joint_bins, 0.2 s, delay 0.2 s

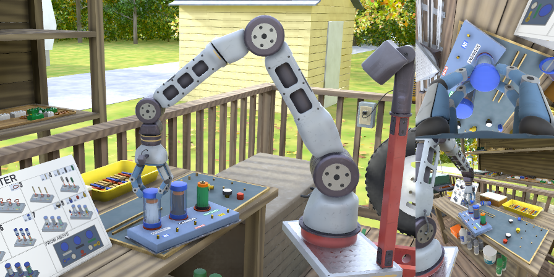R joints 17 24 106 0 50 6, 812 -151 153, 0 0 -100, 92 -38 0, 38, tips 18 -26 146, 18 27 146, -18 28 146, -18 -27 146. Torso joints 319. Base. Camera 914 1265 670, -18 -95 -24, -98 18 1

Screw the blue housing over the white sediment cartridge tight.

128 128 128 127 128 213 47 128 128 128 128 128 128 128 128 128 128 128 128 128 128 128 128
